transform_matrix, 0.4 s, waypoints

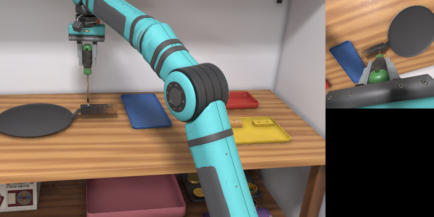R 708 546 210, -2 0 -100, -13 99 1, 32. Camera -545 247 636, 91 3 -42, 6 -100 6
matrix: -0.992 -0.127 -0.024 0.708 -0.128 0.992 0.002 0.546 0.023 0.005 -1.000 0.210; gripper: 0.032

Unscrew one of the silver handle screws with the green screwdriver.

matrix: -0.614 0.789 -0.011 0.707 0.789 0.614 0.021 0.544 0.024 0.004 -1.000 0.210; gripper: 0.022
